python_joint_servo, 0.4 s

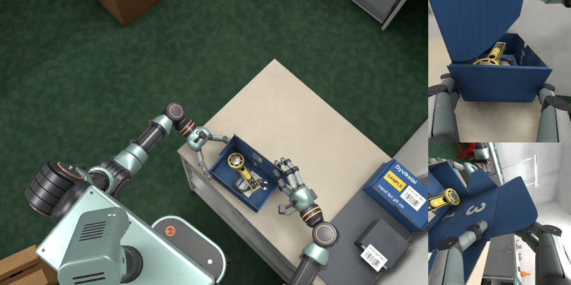R joints -3 22 105 95 -64 -60, 493 -130 1040, 39 90 -19, 27 8 96, 41, tips 0 -30 146, 12 29 146, -12 28 146. L joints 11 4 65 75 -90 -15, 447 47 862, -6 -95 -31, -100 6 0, 126, tips 0 72 146, 12 -72 146, -12 -70 147. Torso joints 800. Base. Camera 157 -134 2234, 23 17 -96, 60 -80 0
right.servo_j([-0.051, 0.391, 1.832, 1.657, -1.120, -1.042])
right.gripper.move(0.041)
right.move_thumb(0.000, -0.030, 0.146)
right.move_index(0.012, 0.029, 0.146)
right.move_middle(-0.012, 0.028, 0.146)
left.servo_j([0.195, 0.065, 1.128, 1.307, -1.579, -0.270])
left.gripper.move(0.126)
left.move_thumb(0.000, 0.072, 0.146)
left.move_index(0.012, -0.072, 0.146)
left.move_middle(-0.012, -0.070, 0.147)
torso.move(0.800)
base.move(0.000, 0.000, 0.000)

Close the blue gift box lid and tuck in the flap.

right.servo_j([-0.201, 0.359, 1.993, 1.534, -0.918, -1.482])
right.gripper.move(0.039)
right.move_thumb(0.000, -0.028, 0.145)
right.move_index(0.012, 0.028, 0.146)
right.move_middle(-0.012, 0.027, 0.146)
left.servo_j([0.196, 0.065, 1.124, 1.306, -1.578, -0.272])
left.gripper.move(0.111)
left.move_thumb(0.000, 0.057, 0.150)
left.move_index(0.012, -0.061, 0.149)
left.move_middle(-0.012, -0.054, 0.150)
